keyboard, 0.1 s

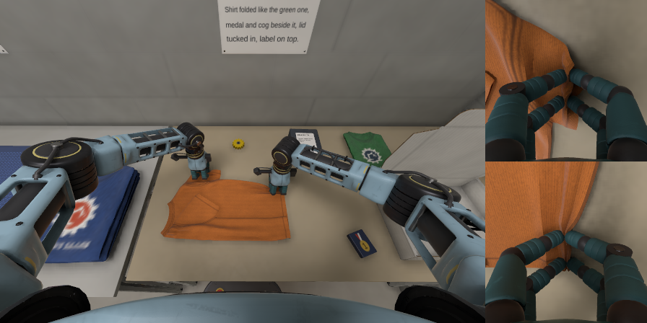R 129 655 340, 0 100 -3, 0 3 100, 0, tips 19 -9 129, 19 7 128, -19 8 128, -19 -8 128. L -162 652 405, 1 100 0, 0 0 100, 0, tips 19 10 129, 19 -6 127, -19 -8 129, -19 8 129. Base. Head 0 54. Camera 669, 0 81 58, 100 0 0

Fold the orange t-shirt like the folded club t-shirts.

R> r2 i1 L> r5 s1
